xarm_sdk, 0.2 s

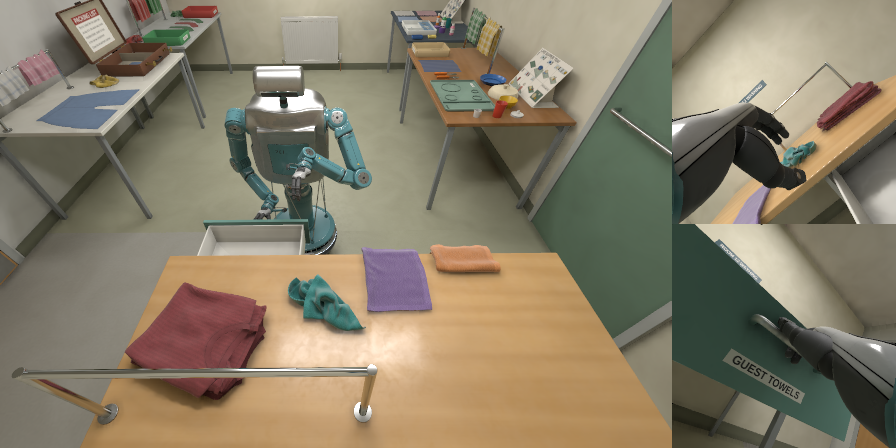R 409 -150 652, 87 -7 -48, 46 -19 86, 0, tips 65 96 80, 23 81 105, 5 84 111. L 485 63 937, 71 -6 -71, -70 6 -71, 54, tips 15 -12 125, 21 -81 125, 4 -82 125. Base. Camera 1473 217 1793, -70 1 -72, 2 100 -1
right.set_servo_cartesian([409.4, -149.8, 652.3, 119.3, -7.8, 81.1])
right.set_gripper_position(0)
right.move_thumb(64.6, 95.6, 79.6)
right.move_index(23.0, 80.7, 104.9)
right.move_middle(5.4, 84.3, 110.5)
left.set_servo_cartesian([484.5, 62.6, 937.2, -134.9, 0.0, -95.2])
left.set_gripper_position(482)
left.move_thumb(14.8, -12.1, 124.5)
left.move_index(21.5, -81.4, 125.4)
left.move_middle(3.9, -81.8, 125.4)
base.move(0.0, 0.0, 0.0)

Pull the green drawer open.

right.set_servo_cartesian([398.5, -149.8, 651.5, 118.5, -8.0, 81.2])
right.move_thumb(63.9, 95.7, 79.4)
right.move_index(22.0, 76.0, 102.7)
right.move_middle(5.4, 84.2, 111.4)
left.set_servo_cartesian([483.8, 62.7, 937.4, -134.9, 0.0, -95.2])
left.set_gripper_position(485)
left.move_thumb(15.0, -12.5, 124.5)
left.move_middle(3.9, -82.0, 125.5)
